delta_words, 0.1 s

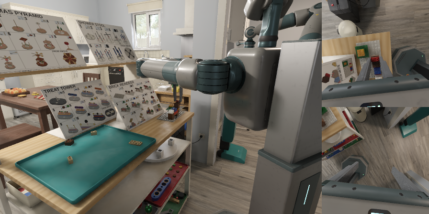R 582 154 1257, 0 100 0, 91 0 42, 128. L 120 343 1269, 2 100 4, 88 0 -47, 31. Base. Camera 458, 0 30 95, 100 1 0

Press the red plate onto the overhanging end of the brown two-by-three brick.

R right 0 tipaway 0 L down 1 away 1 close 10 B500500500
